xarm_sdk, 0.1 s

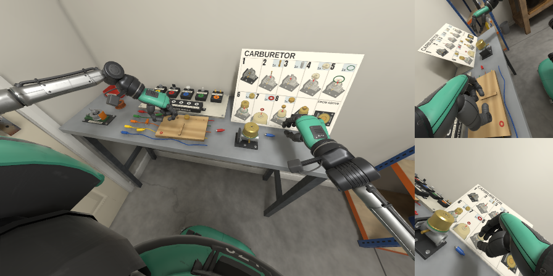R 523 -96 106, 60 27 -75, 68 32 66, 8, tips 15 35 124, 21 58 125, 4 58 125, -12 59 122, -28 61 110. L 428 343 91, 2 -3 -100, -46 89 -3, 9, tips 17 -30 106, 18 -63 108, 6 -43 74, -10 -40 66, -21 -39 60. Base. Head 21 45. Camera 114 30 466, 59 26 -77, 36 -93 -3
right.set_servo_cartesian([522.7, -96.5, 105.6, 138.4, 0.5, 114.8])
right.set_gripper_position(68)
right.move_thumb(14.8, 35.4, 124.5)
right.move_index(20.9, 58.3, 125.3)
right.move_middle(4.1, 57.9, 125.2)
right.move_ring(-12.5, 58.7, 121.8)
right.move_little(-27.6, 60.7, 109.5)
left.set_servo_cartesian([427.9, 343.0, 90.6, -178.2, 0.2, -152.8])
left.set_gripper_position(76)
left.move_thumb(17.4, -29.6, 106.2)
left.move_index(18.1, -62.8, 107.8)
left.move_middle(5.8, -43.5, 74.2)
left.move_ring(-9.9, -39.9, 66.3)
left.move_little(-21.2, -39.0, 59.5)
base.move(0.0, 0.0, 0.0)
head.move(21.5, 45.3)

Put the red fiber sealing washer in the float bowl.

right.set_servo_cartesian([522.9, -96.6, 105.6, 138.4, 0.5, 114.8])
right.set_gripper_position(71)
right.move_thumb(14.7, 35.6, 124.6)
right.move_index(21.4, 58.4, 125.1)
right.move_middle(4.1, 57.7, 125.0)
right.move_ring(-12.5, 58.6, 121.9)
left.set_servo_cartesian([419.8, 375.3, 79.2, -178.2, 0.2, -151.8])
left.set_gripper_position(67)
left.move_thumb(17.5, -30.7, 105.5)
left.move_index(17.0, -62.8, 107.9)
left.move_middle(5.7, -42.8, 75.0)
left.move_ring(-9.9, -39.9, 66.2)
left.move_little(-20.9, -38.9, 59.6)
base.move(0.1, -0.1, 0.0)
